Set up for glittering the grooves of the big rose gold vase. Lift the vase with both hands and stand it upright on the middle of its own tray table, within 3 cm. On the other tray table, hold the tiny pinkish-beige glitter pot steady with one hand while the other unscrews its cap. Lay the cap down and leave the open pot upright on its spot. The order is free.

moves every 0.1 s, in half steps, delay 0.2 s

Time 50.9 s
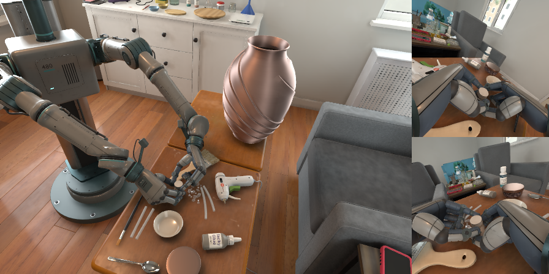C541 R486661368567566535547500411022t518530622i524567622m506568622r492528564l483531557e368602405 L487653368439546435427500568011t515474622i515433622m506463587r491469578l482468571e443591465

Ri498487496 Lt504465482i500539481m501502496r500501496l502500496
Lt505473488i503532487m501502496r500501496l502500496
Rt501529486m499487495 Lt507465481i507541480m500501496r500501496l501500496
Lt507463479i508543478m500501496r500501496l501501496
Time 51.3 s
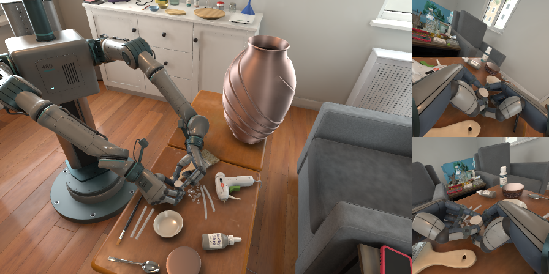C541 R486661368567566535546500411022t517530622i524566622m507568622r492528564l483531557e368602405 L487653367439545435427500568003t514469620i517436622m507466582r491470574l483469565e443591465

Rt501532484i498485496m499485495 Lm500501496r500501496l500501496
Rt502534483i498483496m499483494 Lt507464480i508542479m500501496r500501496l500500497
Rt502535482i498482495 Lt507465481i508541480m500501496r500500496
Rt502534482 Lt506467483i507539482m500500496r500500496l500499499
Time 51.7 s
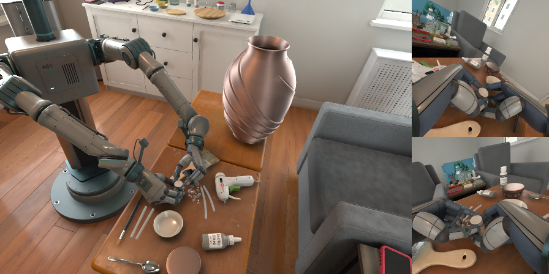C541 R486661368567566535547500412022t517531621i523567622m506569622r492528564l483531557e368602405 L487653367439545435427500569002t514469620i516436622m507468577r492472569l483470559e443591465

Rt502532484i498484495m500484494 Lt506470485i506536485
Rt504540476i497479493m499479491 Lt508463479i509543478m500500497r500500497
Rt505543473i497477492m499477490 Lt508461477i509545476m500499498l501500500
L500502500500498500500i509545475r500499498
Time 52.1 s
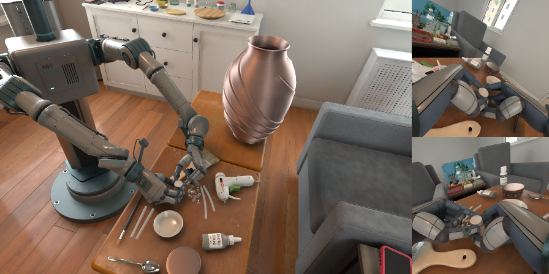C541 R486661368567566535547500412022t517531621i524566622m506569622r492528564l483531557e368602405 L487653367439545435427500568002t515469620i516436623m507468572r492472566l483469557e443591465

Ri496477492 Lr500499498
L500502500500488500500
L498502500500472500500
L494500501500458500500
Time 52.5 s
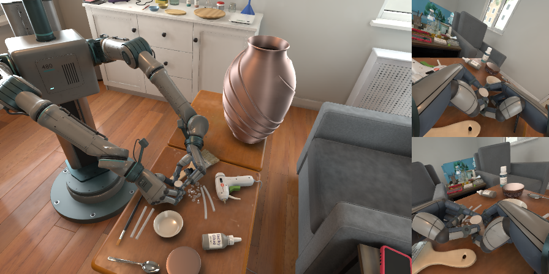C541 R486661368567566535547500412021t517531621i524566622m507569622r492528564l483531557e368602405 L487653367440545434426501567002t515469620i516436622m507467570r492471565l483469556e443591465

L494502501500452500500
L494504501502450500500e442460477
L496504503502450502500
Rm498475489 L498504502500456500500
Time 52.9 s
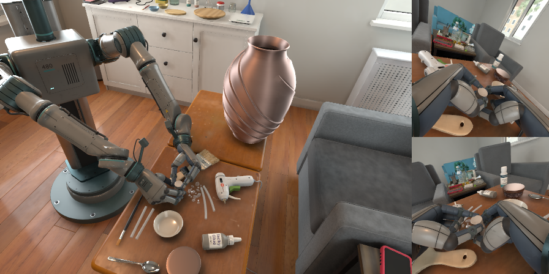C541 R486661368567566535547500412021t515532621i524567623m507570623r492528564l483531557e368602405 L487653367459545420411501546002t514469620i516436623m507467570r492471564l483469556e438581465

L500504502500462500500i510547474e436496468
L502502500500474500500
L504502499500488500500t509464479i510548474
Rt510541474m502474488 L504504499
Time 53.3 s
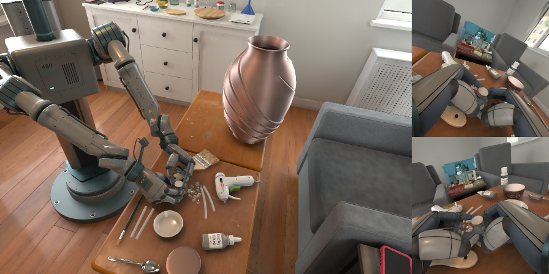C541 R487660368567565535547499412021t513532621i523567623m503570623r492528564l483531557e368602405 L486653368486546412401500516001t514467619i516435623m507467570r492471564l483469556e424577458

hold
hold
L504504497500510500500
L505504497500524500500
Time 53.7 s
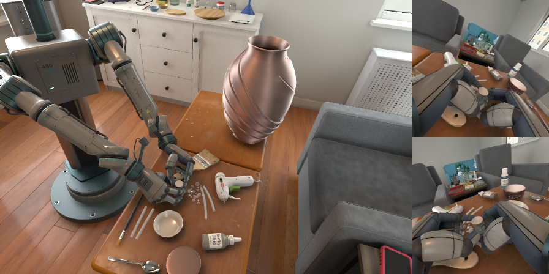C541 R487660368567565535548498412021t512532621i523566622m500570623r492528564l483531557e368602405 L487653368490546412401501512001t515467619i516434623m507467570r492471564l483469556e421577457

Rt512542474 L508504498498532502500
Rt511540476i498479493m505478490 L506504499498530502500t504472487i507538484
Rt508533483i498483495m505482493l501500500 L504504499500518500500t501490497i502514497r500500499
Rt505526488i498487497m505487496r500500498 L502502498500508500500t499501500i500499500r500501500
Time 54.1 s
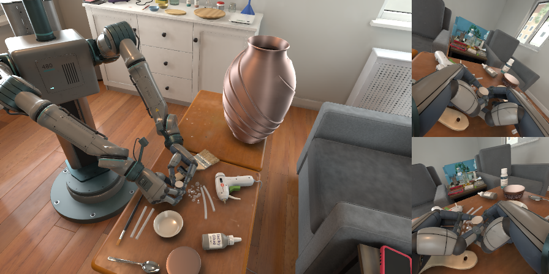C541 R487660368567565535547498412021t515531621i523566622m500568622r492528564l483531557e368602405 L487653368474546415404500529002t517467620i515434623m507467570r492471564l483469556e431577462

Rt502520492i498490497m502491497 Lt499502499i500496500r499500500
Rt501515495i498492498m501493498 L502502500t499504499i500495500r500500499
Rt500512496i498493499m500494499 Lt499508501i500494500m500500506r500499505l500500506
Rt500517494i498490498m500492498r499501499l500500501 L502500498500502500500t499508502i500497500m500499506l499500505
